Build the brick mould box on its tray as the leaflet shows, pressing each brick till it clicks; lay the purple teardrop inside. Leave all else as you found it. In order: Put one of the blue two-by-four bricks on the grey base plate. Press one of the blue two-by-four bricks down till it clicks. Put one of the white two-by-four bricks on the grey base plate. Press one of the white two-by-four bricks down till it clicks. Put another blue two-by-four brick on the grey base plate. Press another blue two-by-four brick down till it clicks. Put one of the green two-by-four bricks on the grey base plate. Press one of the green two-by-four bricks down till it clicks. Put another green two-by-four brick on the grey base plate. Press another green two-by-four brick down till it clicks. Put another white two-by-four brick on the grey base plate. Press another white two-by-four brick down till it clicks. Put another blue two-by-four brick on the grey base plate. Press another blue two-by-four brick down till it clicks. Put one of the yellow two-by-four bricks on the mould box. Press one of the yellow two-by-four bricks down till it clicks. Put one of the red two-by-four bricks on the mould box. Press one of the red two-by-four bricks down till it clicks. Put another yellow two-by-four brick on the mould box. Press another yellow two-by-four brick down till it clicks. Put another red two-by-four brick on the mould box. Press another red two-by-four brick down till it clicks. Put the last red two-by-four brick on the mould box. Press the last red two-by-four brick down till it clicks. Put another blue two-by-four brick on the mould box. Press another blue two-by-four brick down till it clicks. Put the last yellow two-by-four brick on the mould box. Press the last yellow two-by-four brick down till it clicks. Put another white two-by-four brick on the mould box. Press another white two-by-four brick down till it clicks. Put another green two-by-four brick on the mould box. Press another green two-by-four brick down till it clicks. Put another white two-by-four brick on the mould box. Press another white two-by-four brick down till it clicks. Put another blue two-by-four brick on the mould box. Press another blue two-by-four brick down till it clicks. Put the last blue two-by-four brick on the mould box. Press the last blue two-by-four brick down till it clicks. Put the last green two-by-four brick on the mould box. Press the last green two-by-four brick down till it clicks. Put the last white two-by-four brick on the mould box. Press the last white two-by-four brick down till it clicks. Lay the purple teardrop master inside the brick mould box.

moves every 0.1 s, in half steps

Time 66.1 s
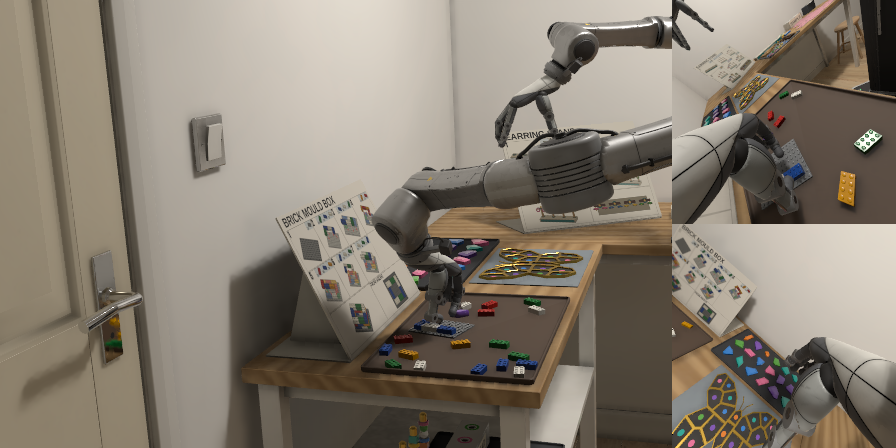C511 R607554755500600500403500522104t509490633i525612635m507613635r489613631e714501778 L544618638500600499442499419017t516471623i517424624m507453580r489456571e583542558

L544454450503490500500e510466415
L557468435501488499500i500503500
L565492427501488499500i500502500
L567512428501488499500
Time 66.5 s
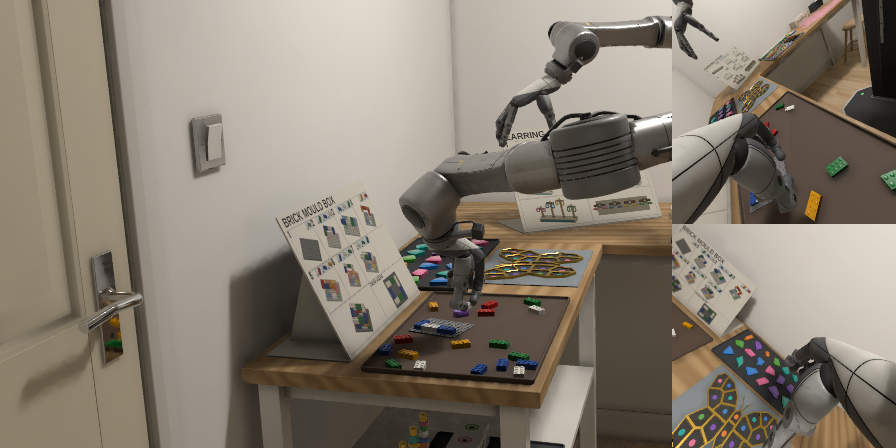C511 R607554755500600500403500522104t509490633i525612635m507613635r489613631e714501778 L554611626499600500448500415012t516469622i518429624m507453580r489456571e587536538

L552524445500490497500
L533526463499494499500
L516518482
hold
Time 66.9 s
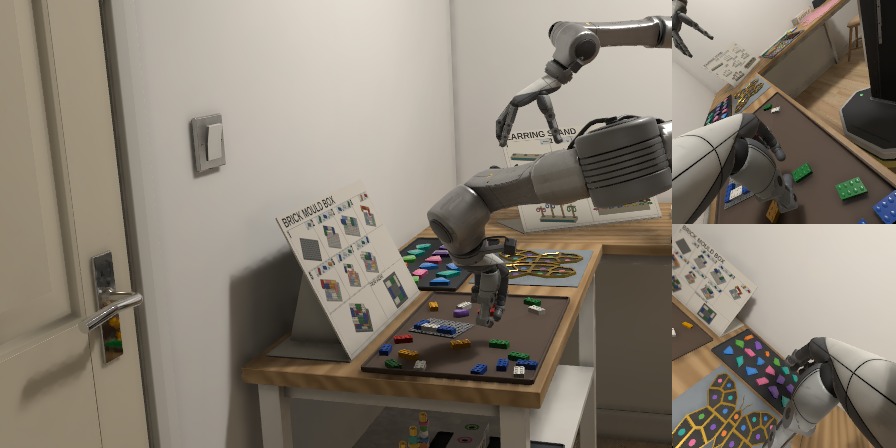C511 R607554755500600500403500522104t509490633i525612635m507613635r489613631e714501778 L561616617499600500452500412012t516469622i518430624m507453580r489456571e591537528

L501500499501500499500
hold
hold
L510510496
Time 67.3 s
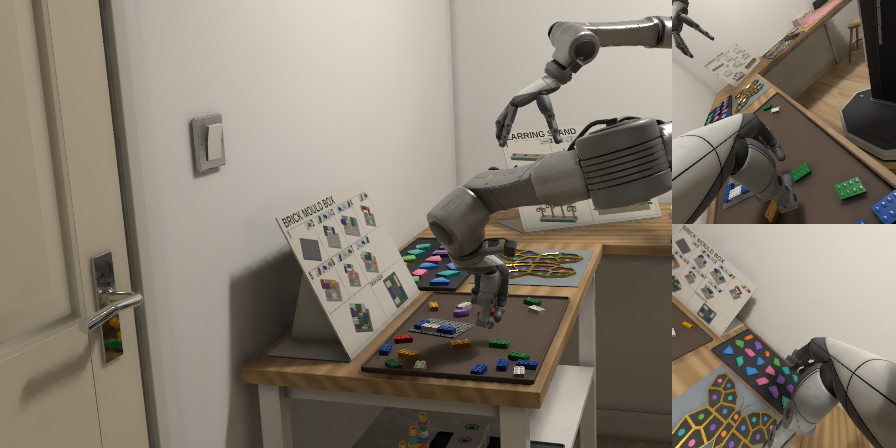C511 R607554755500600500403500522104t509490633i525612635m507613635r489613631e714501778 L561616617500600500452500412012t516469622i518430624m507453580r489456571e591537528

L516522493e500508503
L516530493
L511530495
L507526496
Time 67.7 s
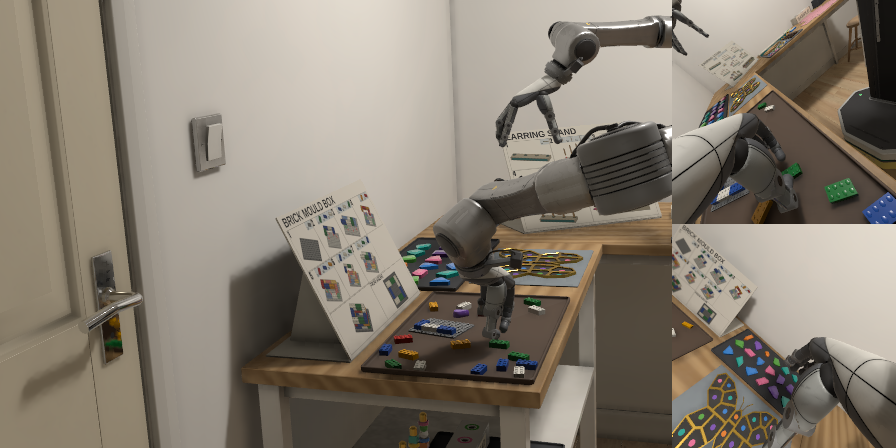C511 R607554755500600500403500522104t509490633i525612635m507613635r489613631e714500778 L564622617500600500452500412012t516469622i518430624m507453580r489456571e592539527

L503518497
L501510499
L501506499
hold
